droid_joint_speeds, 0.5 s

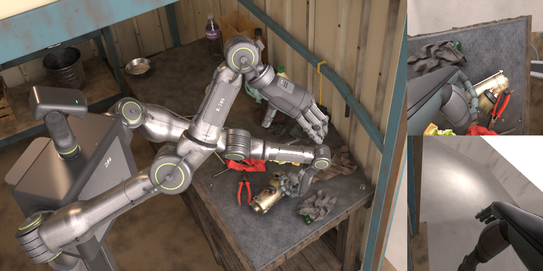R joints 118 1 39 11 -115 31, 704 97 842, 0 0 -100, 100 0 0, 114, tips 18 -13 147, 25 124 148, 5 125 149, -15 125 145, -33 123 122. L joints 46 29 28 22 -107 -32, 558 503 92, -90 13 -42, -37 28 88, 0, tips 21 -45 127, 22 -65 129, 8 -53 75, -12 -51 67, -26 -50 61. Torso joints 865. Camera 902 -801 1727, -32 64 -70, 94 33 -13

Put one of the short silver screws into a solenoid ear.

[0.00, 0.00, 0.00, 0.00, 0.00, 0.00, 0.00, 0.000, 0.000, 0.000, 0.000, 0.000, 0.000, 0.000, 0.000, 0.000, 0.000, 0.000, 0.000, 0.000, 0.000, 0.000, 0.03, 0.00, -0.07, -0.01, 0.03, -0.01, 1.00, 0.000, 0.000, 0.000, 0.000, 0.000, 0.000, 0.000, 0.000, 0.000, 0.000, 0.000, 0.000, 0.000, 0.000, 0.000, 0.000]
